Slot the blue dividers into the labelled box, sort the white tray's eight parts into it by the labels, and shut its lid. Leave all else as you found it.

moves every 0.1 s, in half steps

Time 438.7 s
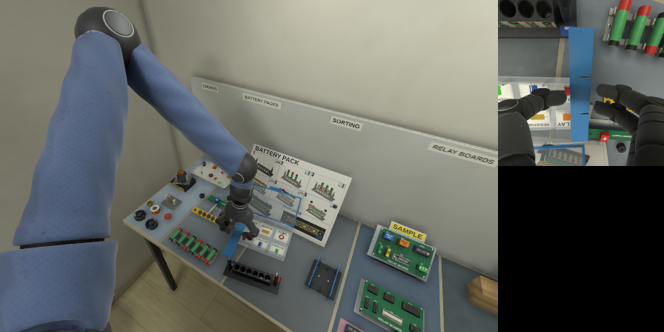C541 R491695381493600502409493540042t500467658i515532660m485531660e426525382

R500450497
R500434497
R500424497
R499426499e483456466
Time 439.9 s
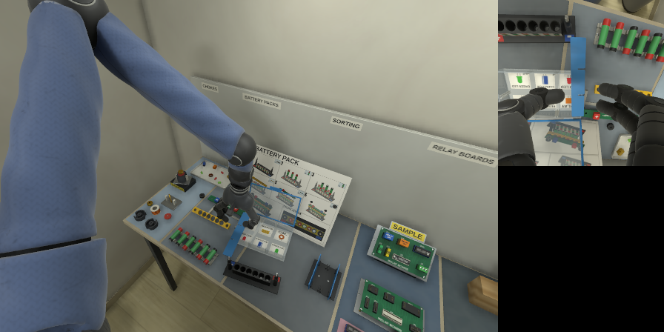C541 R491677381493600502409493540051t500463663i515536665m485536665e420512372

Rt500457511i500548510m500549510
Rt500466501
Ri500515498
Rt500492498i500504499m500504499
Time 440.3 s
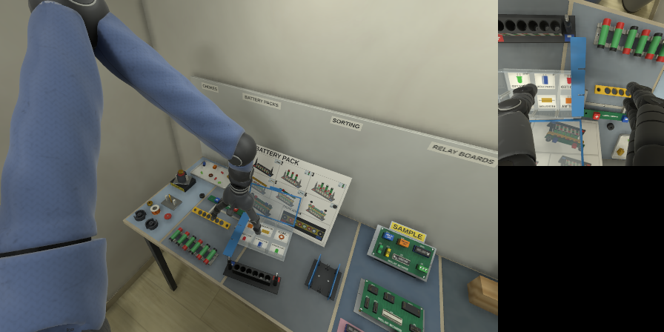C541 R491677381493600502409493540152t500410678i515589679m485590679e420512372

hold
Rt500504500i500496500m500496500
R497498494499500496500t500512500i500488500m500488500
R497500492497500494500t500511500
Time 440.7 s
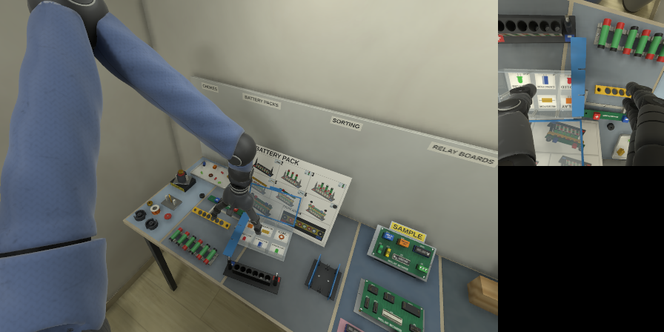C541 R491677381494600502408494540148t500414677i515584679m485585679e418512372

R493502490497500492500t500510499i500490499m500490499
R493502490497498492500t500507499i500490499m500490499
R494500492497498492500t500506500i500489500m500489500
R497500492497500492500t500506500i500488500m500488500
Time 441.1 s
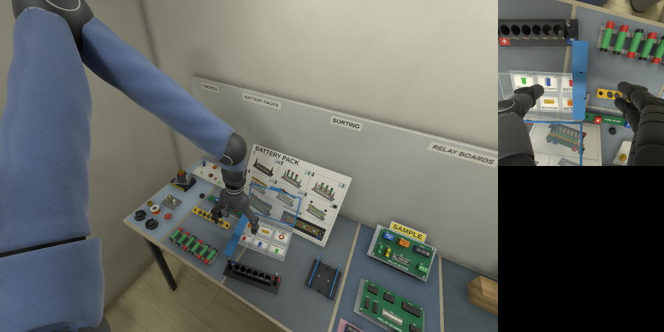C541 R489678380500600499408500539123t500425677i515570678m485570678e411514373

R496502490496500490500t500507500i500488500m500488500
R494502492496498490500t500508500i500488500m500488500
R494502492497498492500t500508500i500488500m500488500
R494502492497500492500t500508500i500488500m500488500
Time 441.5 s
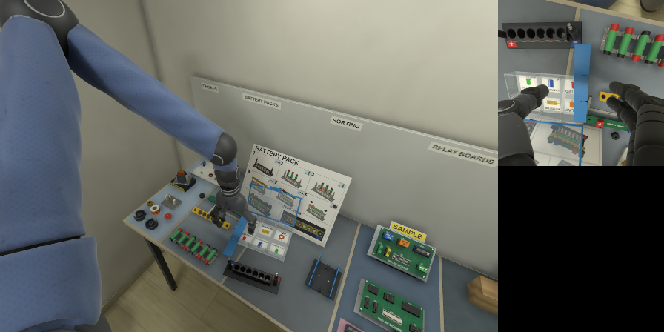C541 R489679378507600497408508538099t500434677i515556678m485556678e402518373

R493502490497500492500t500509500i500488500m500488500
R494502489496498490500t500509500i500488500m500488500
R496502490496498490500t500510500i500488500m500488500
R494500492497500492500t500509500i500489500m500489500
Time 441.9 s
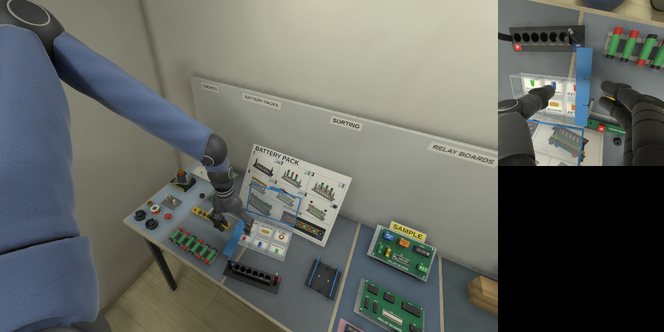C541 R487680377514599494408515537074t500445677i515541678m485541678e393521373

R494500492497500492500t500511500i500495500m500495500
R494502492497500492500t500512500i500496500m500496500
R494502492497500492500t500512500
R496502490496498490500t500501500
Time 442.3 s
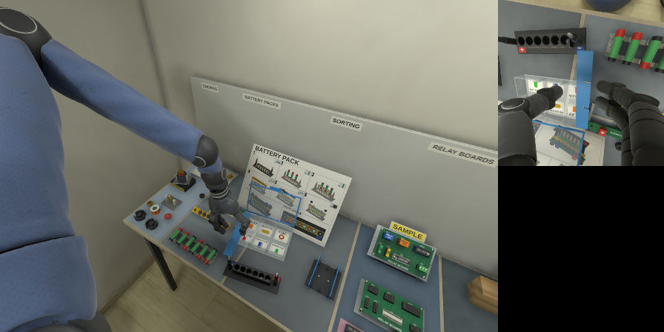C541 R486681376520598492410521537053t500459677i515535678m485535678e386525372

R496502490496498490500t500506499i500493499m500493499
R493502490497500492500t500502500i500499500m500499500
R493502490497500492500t500510498i500495499m500495499
R496502490497498492500t500503500i500503500m500502500
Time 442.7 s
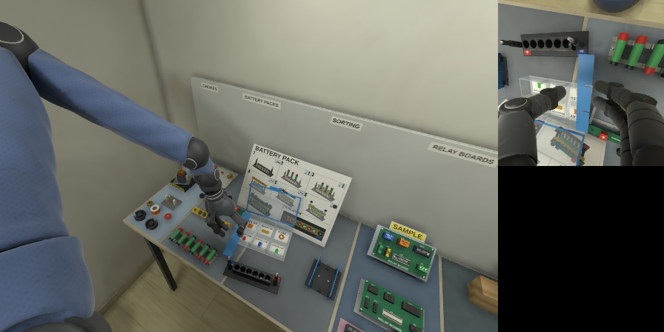C541 R485682374527596489411529536045t500464676i515531678m485531678e377530371

R496502490496498490500e472522497
R494502492496500490500e470522496
R494502492497500492500e467528496
R494502492497498492500e467530496
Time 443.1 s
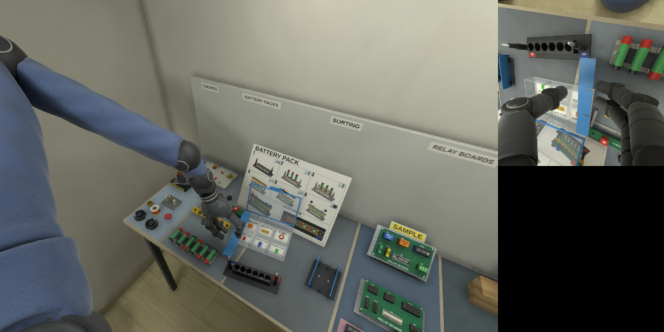C541 R484683372533593487413536534045t500465676i515533678m485533678e370534369

R494502492497498492500e467528496
R494502492497500492500
R496502490496500490500
R496502490496500490500
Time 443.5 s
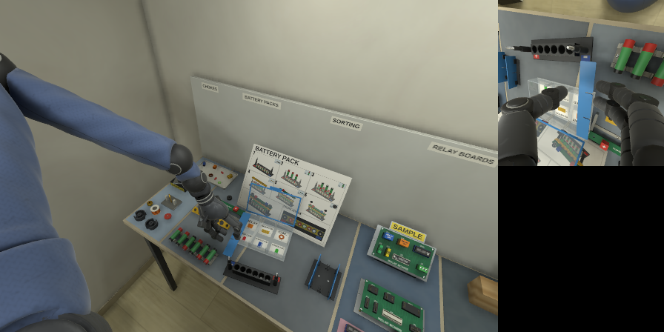C541 R483684371539591485415542532045t500465676i515534678m485533678e362539367

R494502492497498492500
R494502492497498492500
R494502492497500492500
R496500493497500494500
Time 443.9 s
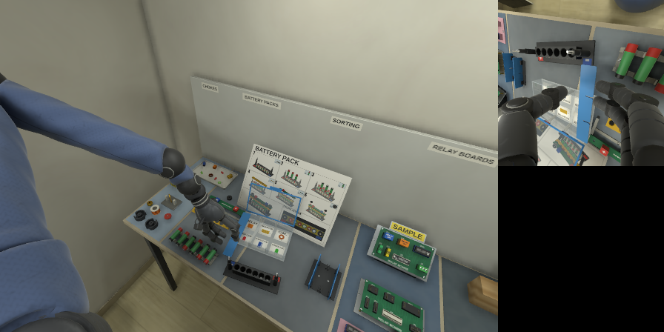C541 R482685370545587483418548531045t500465676i515534678m485533678e355545365

hold
hold
hold
R500498497
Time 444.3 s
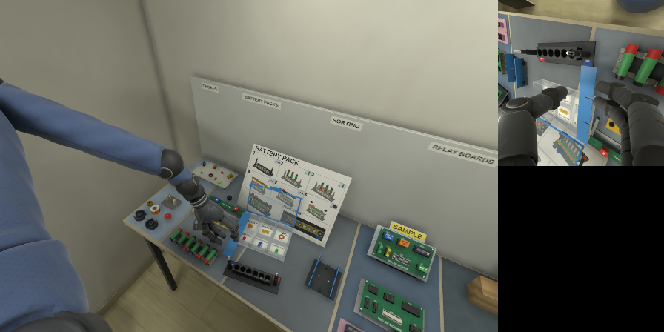C541 R482685369546587482419550530045t500465676i515534678m485533678e354546364

R500500497
R499512499
R499524499
R499530499501500499500
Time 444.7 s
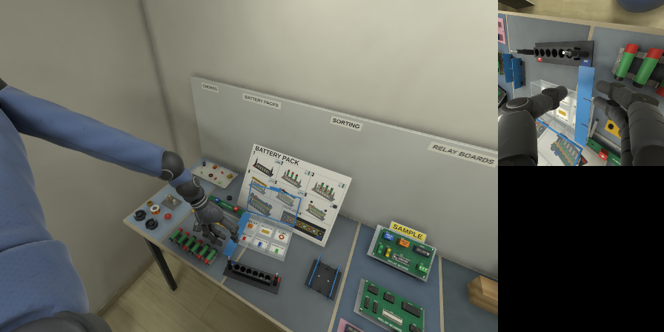C541 R482688370546587482419550530045t500465676i515534678m485533678e354549366

R499532499
R501530499
R504526499500500500500
R508516494e512518517
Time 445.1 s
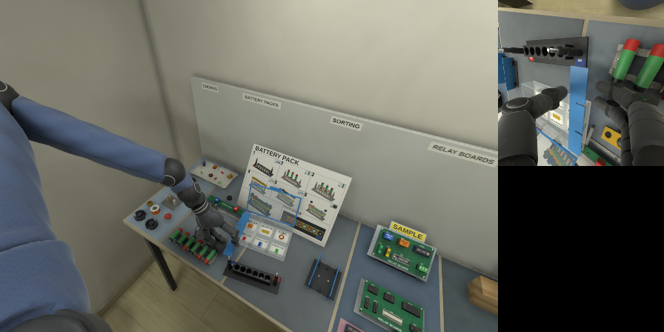C541 R482694370547587482419550531045t500465676i515534678m485533678e354555369

R514504491e516508515
R510498493e510504510
Re504506504
hold
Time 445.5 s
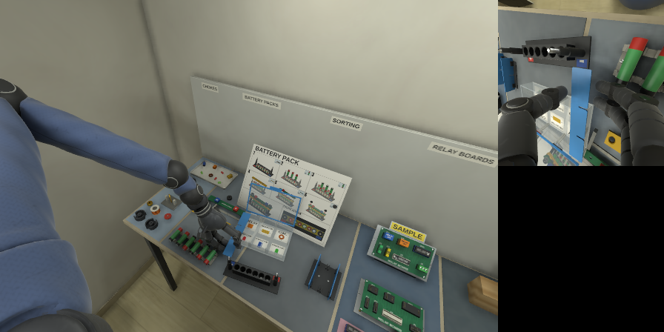C541 R484696369547587482419550530045t500465676i515534678m485533678e356556370

hold
Rt500504500i500497500m500497500
Rt500512500i500489500m500489500
Rm500489500
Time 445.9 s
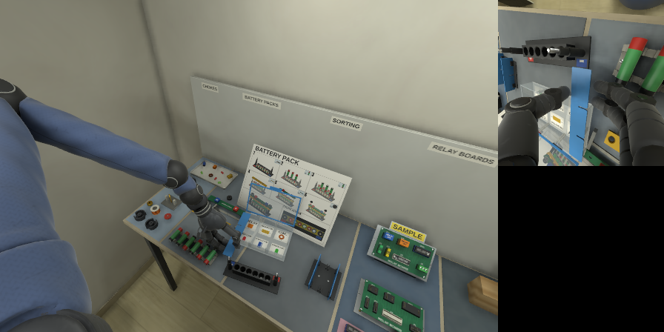C541 R484696369547587482419550530032t500473677i515528678m485527678e356556370

Rt500510500i500489500m500489500
Rt500505500i500496500m500496500
Rt500503500i500496500m500496500
Rt500504499
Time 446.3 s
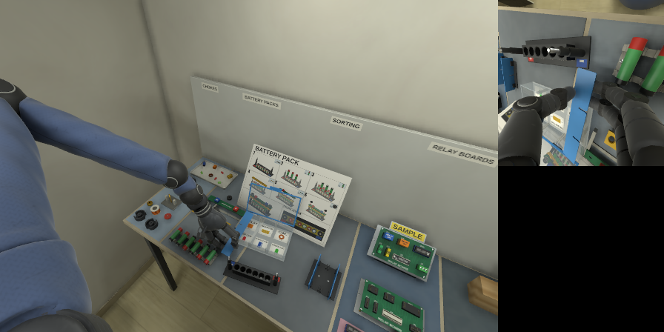C541 R484696369547587482419550530018t500479676i515521678m485520678e356556370

Rt500510496i500492497m500492497
Rt500515494i500488496m500489496
Rt500510496i500492497m500492497
Rt500503500i500497500m500498500
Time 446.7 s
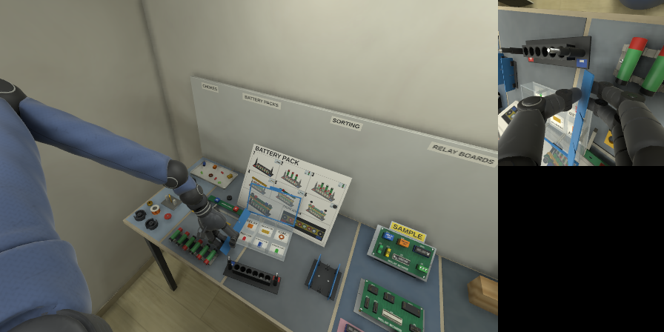C541 R484696369547587482419550530000t500490672i515513676m485511675e356556370

Rt500498502i500500501m500501502
Rt500497502i500501501m500502502
Rt500497502
Rm500502501
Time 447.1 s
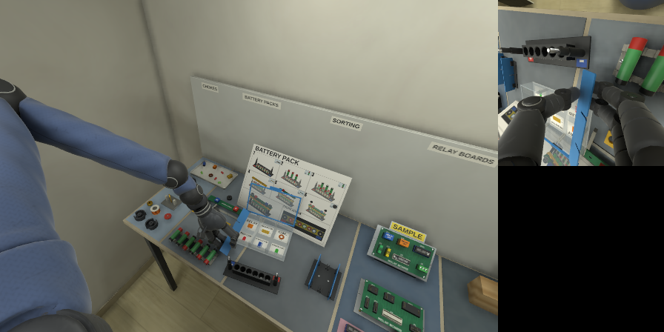C541 R484696369547587482419550530004t500487675i515515677m485512677e356556370

Ri500501501
Rt500499501
R500496497t500501500i500499500
R504490496t500507497i500494498m500495498
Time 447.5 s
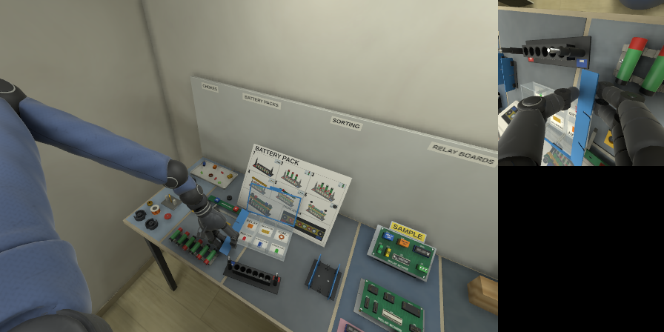C541 R484696369547587482419550530006t500486676i515515677m485514677e356556370

R507484496t500513494i500489496m500490496
R508482494t500515493i500487495m500487495
R507484493i500490496
R506490494t500513494i500490496
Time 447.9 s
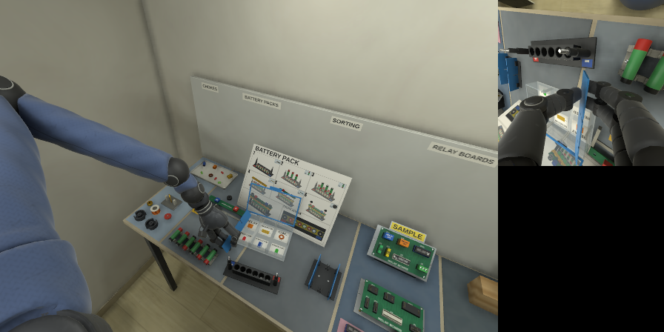C541 R485693369547587482419550530000t500491674i515511676m485510676e357554370

hold
Rm500489496
hold
R500496497
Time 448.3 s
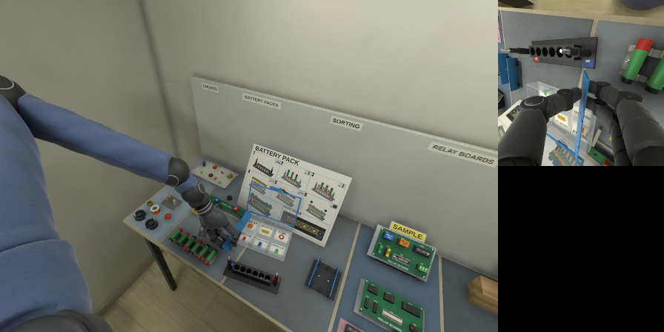C541 R486693369547587482419550530000t500491674i515511676m485510676e357554370

hold
R500488497
R500480497
R500472497
R500468497
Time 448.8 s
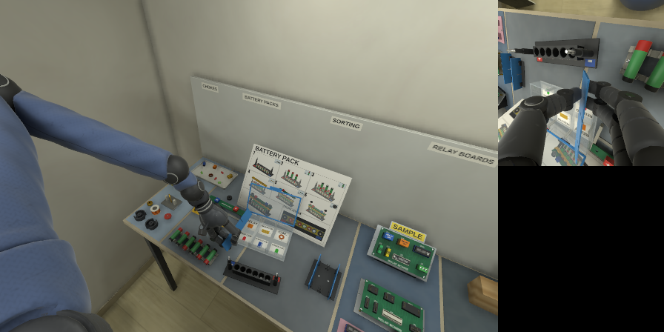C541 R486689368547587482419550530000t500491674i515511676m485510677e357551369

R499462499e500472489
R500462497e503474489
R500474497e501484493
hold
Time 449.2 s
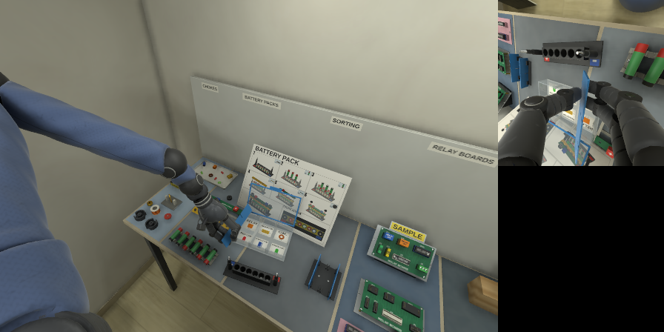C541 R486683368547587482419550531000t500491674i515511676m485510677e356545366

hold
hold
R525490486499486513500
R549486475499470524500
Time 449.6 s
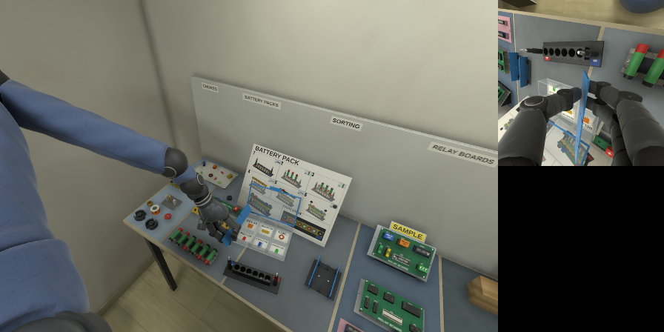C541 R487682368545588483416548527000t500491674i515511676m485510677e360543367

R562490474500460531500
R562494482505456532500e659438549
R559494494505452530500e669440539
R557496502506448525500
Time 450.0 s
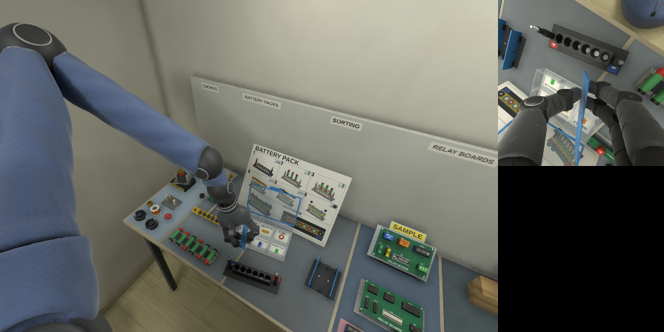C541 R499681365529596494404529502000t500491674i515511676m485510677e392530377

R555496509504444518500
R555496512503442514500m500488494
R553496518499442513500
R554496519494442511500
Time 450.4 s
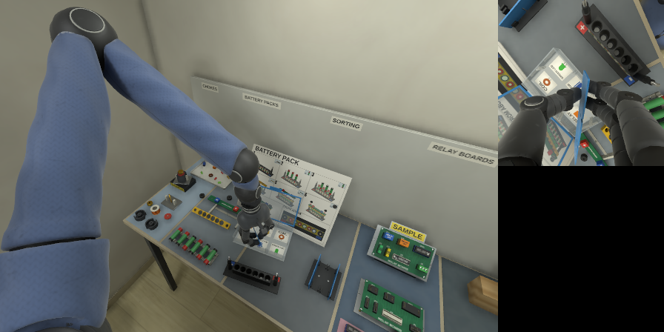C541 R511681368516599504409516463000t500491674i515511676m485510676e418525381

R554496522492442514500e592506512
R553498523490444518500
R554500522492448523500
R555506523493450527500
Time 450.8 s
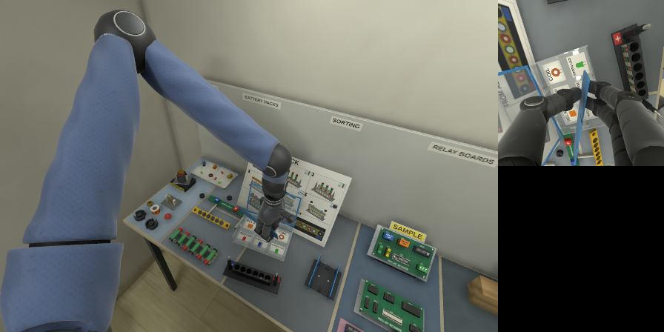C541 R522681373502600501431502427000t500491674i515511676m485510676e438527384

R553520521498452531500
R547534518500456531500
R530542510502468524500
R511540503504484513500
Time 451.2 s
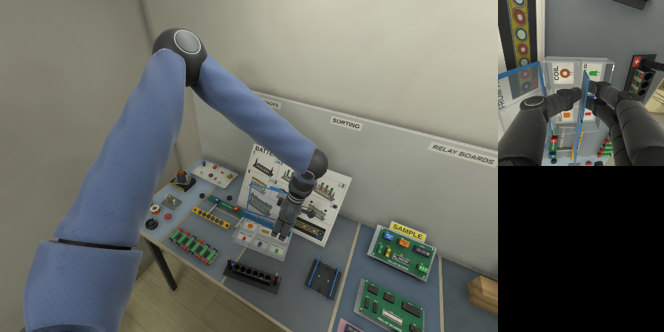C541 R532689378479598494463487408000t500491674i515511676m485510676e463535385

R500522497504494504500
R499504496
hold
R500498497
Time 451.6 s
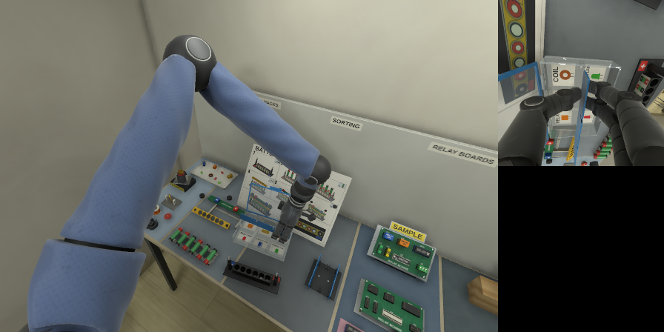C541 R532692378477597495466488407000t500491674i515511676m485510676e466537385

hold
R500504497
R497510497501498501500
R497514497
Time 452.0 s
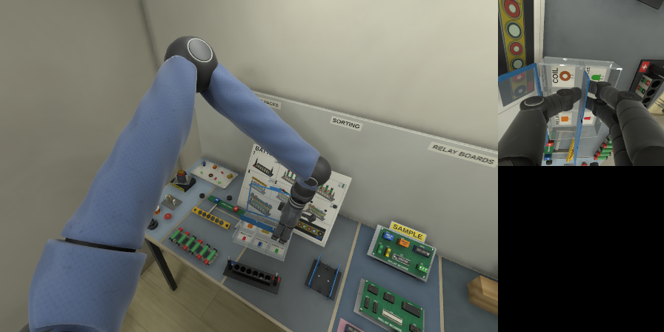C541 R532693378477597495466488407000t500491674i515511676m485510676e467538386

R500516497
R501514496
R501510496
R501506496500500497500
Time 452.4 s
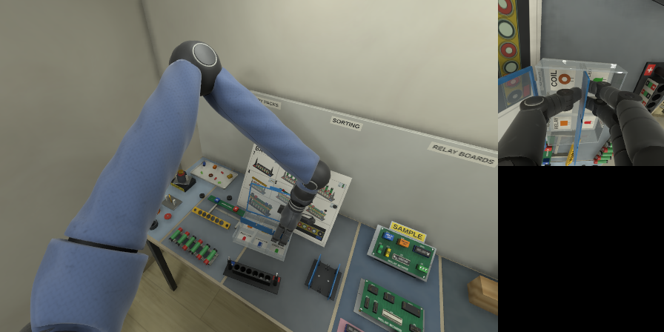C541 R532697378477597496467488406000t500491674i515511676m485510676e469540386

R501504496497500494500
R500500497499500496500
hold
hold
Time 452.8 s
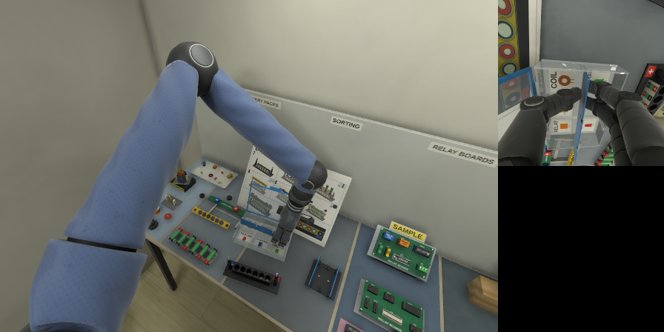C541 R532698378479598495466488407000t500491674i515511676m485510676e467541387

R503498497501500499500
R503500497500500497500
R500502497499500496500
R499502496497500494500
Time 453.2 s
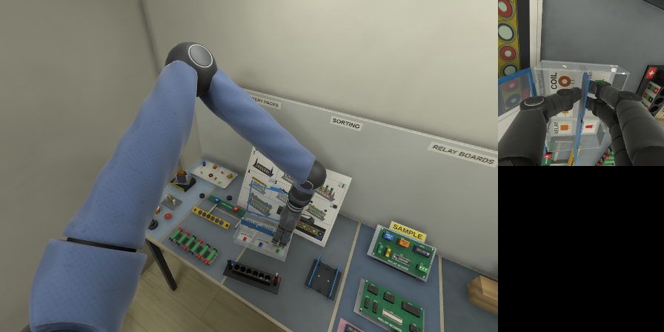C541 R533698378481598494466488407000t500491674i515511676m485510676e465541387

R497502497497500494500
R499504499499500496500
R500506497500500497500
R500506497500500497500
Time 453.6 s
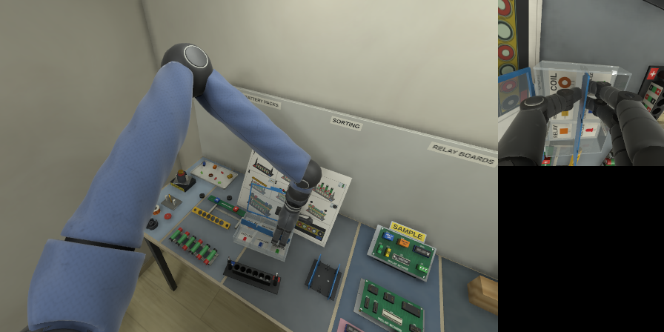C541 R533700378484598493466488407000t500491674i515511676m485509676e463542388

hold
hold
R500498497t500512495i500488495m500489496
hold
R500496497
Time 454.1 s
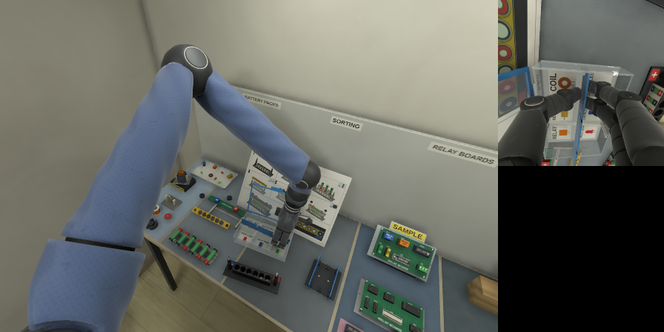C541 R533701378484599493466488407000t500491674i515511677m485509676e463543389

R500492497501498496500
R500486497
R500484497500498494500
R501488496499500493500
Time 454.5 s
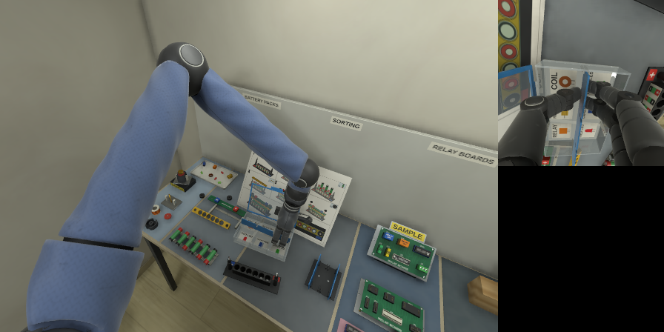C541 R533699378487599494467490406000t500491674i515511677m485509676e460541389

Re496500501
R500496497
hold
hold
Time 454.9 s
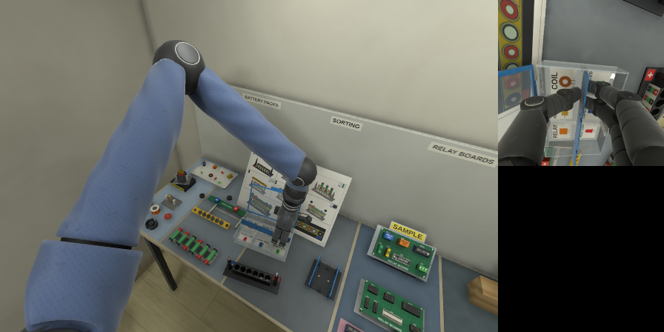C541 R533698378489599493466490406000t500491675i515511677m485509676e459541389

R500496497503498503500
R501494496504498507500
hold
hold
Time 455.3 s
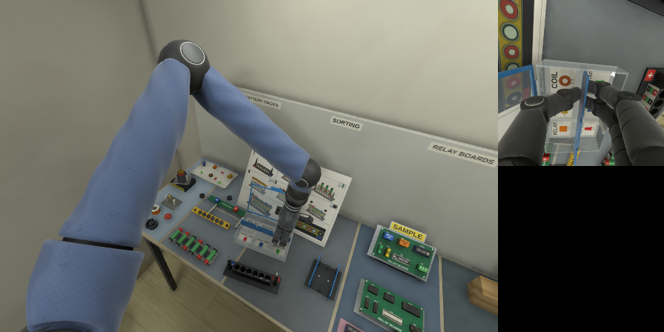C541 R533698378486599495467490406000t500491675i515511677m485510676e462540388

hold
hold
R503498497499502501500
R503498497499502499500
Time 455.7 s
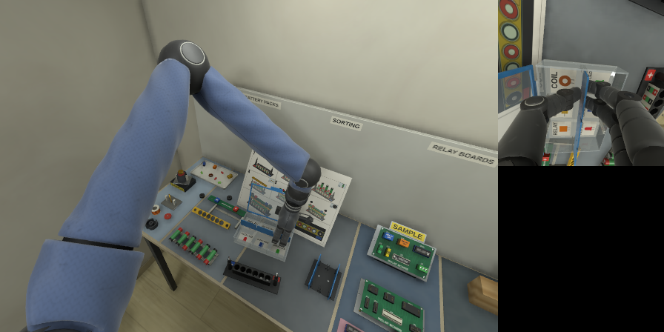C541 R533698378485599494467490406000t500491675i515511677m485510676e462540388

R501500499
R499500499499500496500
R500502497
R500504497
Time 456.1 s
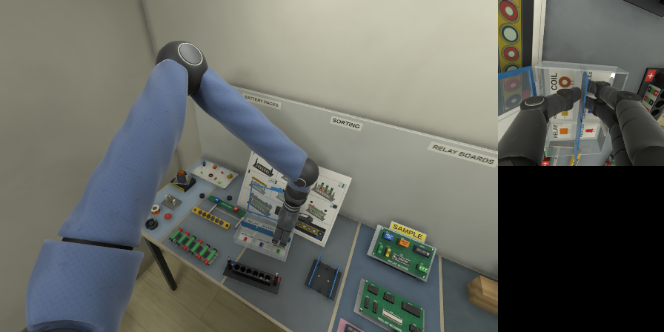C541 R533698378488599493466489406000t500491675i515510676m485510676e460541388

R500506497499500499500
hold
hold
hold
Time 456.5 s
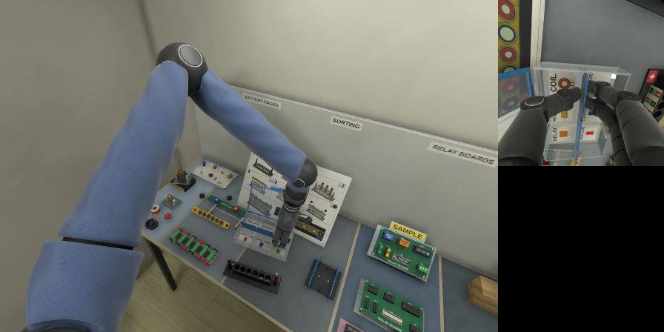C541 R533700378488599493466489407000t500491675i515510676m485510676e460542389

hold
R500502497
R500506497
R500506497
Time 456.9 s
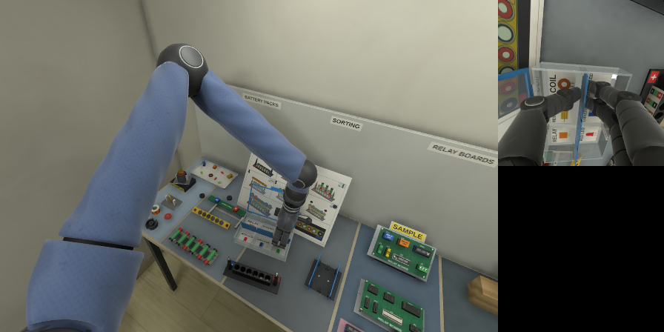C541 R533701378488599493466489407000t500491675i515510676m485510676e460542389

R500504497
hold
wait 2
Rt500507497i500494498m500494498
Rt500501500i500499500m500499500
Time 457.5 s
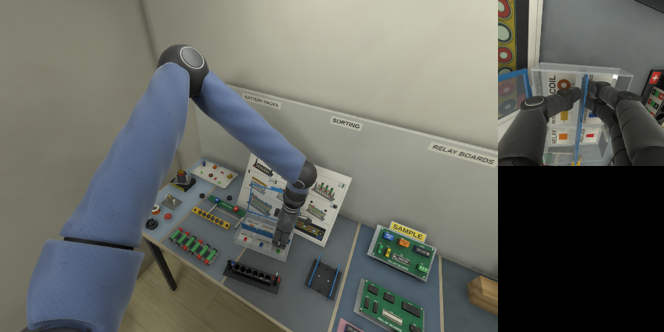C541 R533701378488599493466489407000t500490675i515511677m485510677e460543389

Rt500499500i500501500m500501500
hold
hold
hold
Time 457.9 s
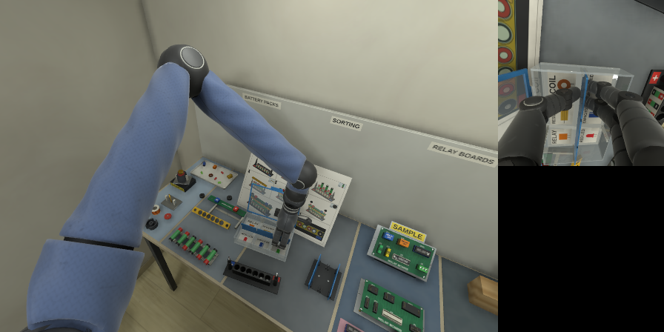C541 R534701378488599493466489407001t500489675i515512677m485511677e460543389

R500492497
R500484497
R500474497
R500462497t500501499m500499499
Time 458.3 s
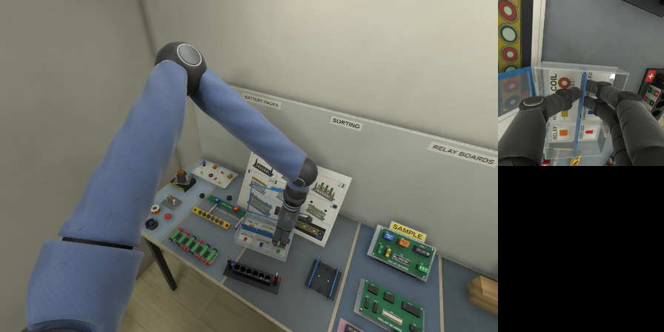C541 R534698378488599493466489407001t500488675i515512677m485511677e459541389

R500452497
R499444499
R500454497i500499499
R500476497t500499500i500499500m500501500
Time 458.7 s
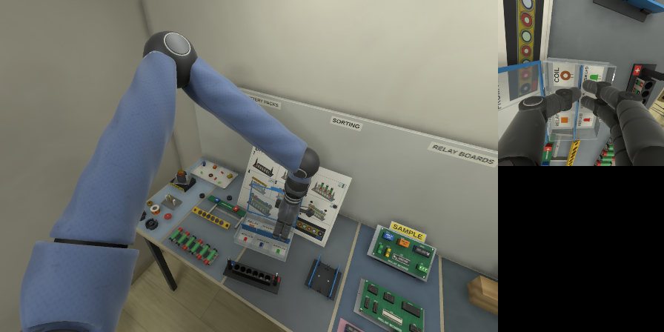C541 R533688378489599493466489407000t500489674i515511676m485511676e455536387

Rt500497501i500501501m500502501
Rt500496502i500502502m500503502
Ri500502501
R487498502500500497500t500498501m500502501
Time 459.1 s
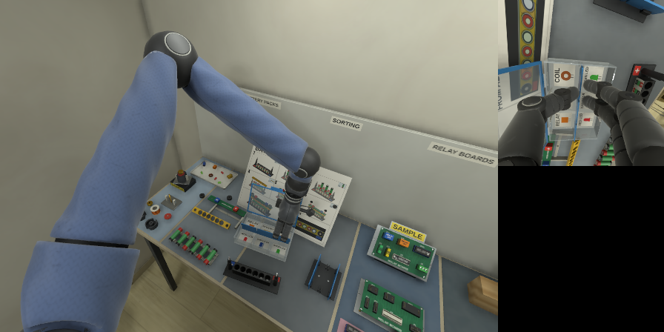C541 R533689378488599493466489407005t500485676i515513678m485513678e455536387

R468500507500500494500i500501500
R452500515500502492500
R445502519498502490500t500499500
R452508515498502490500e445502505
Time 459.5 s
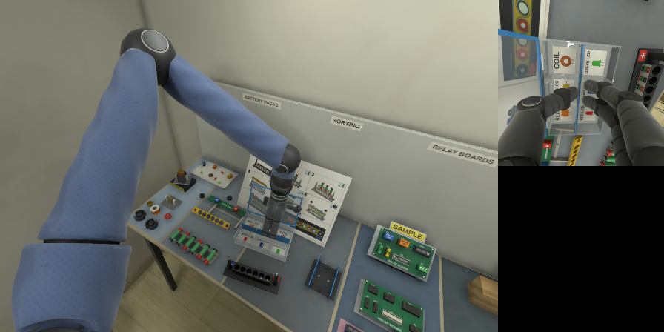C541 R523690382495600492464491407007t500485676i515514678m485514678e443535388

R468516510499502493500
R483522503
R496526499
R500522497
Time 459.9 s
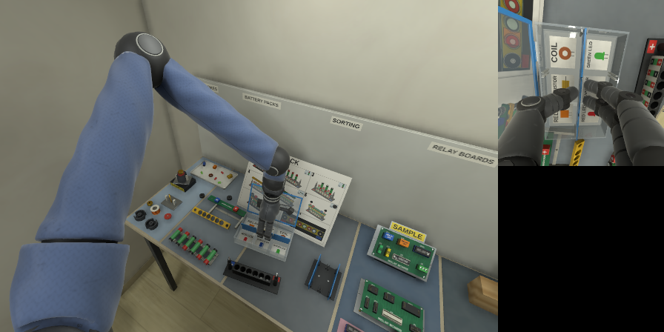C541 R520694383497600491463491407007t500484676i515514678m485514678e439537389

R500508497
hold
hold
hold
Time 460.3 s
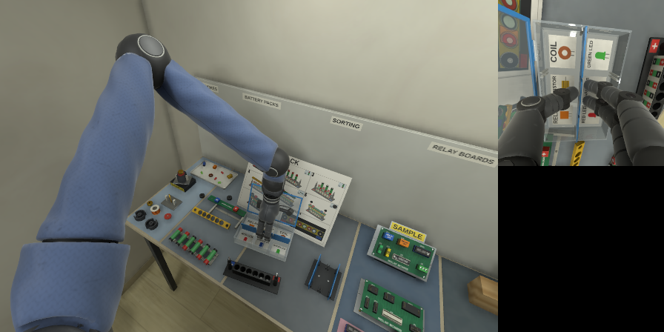C541 R520696383497600492463491407007t500484676i515514678m485514678e439538389

Rt500504500i500495500m500495500
hold
Rt500504500i500495500m500495500
Rt500504500i500496500m500495500
